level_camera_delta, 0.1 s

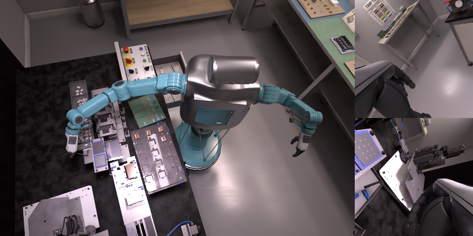R -506 1248 396, -46 88 -14, 15 -8 -99, 0, tips 18 39 106, 19 52 108, 7 45 63. L 730 1222 432, 0 100 0, 9 0 100, 39, tips 15 -10 124, 15 -84 125, 6 -44 74. Base. Camera 1634, 5 89 44, 100 -6 0

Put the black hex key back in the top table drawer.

R500499500500502501500t499507497i503488490m500500500 L500500500500500500501t499501500i500501500m500500500 B500500500
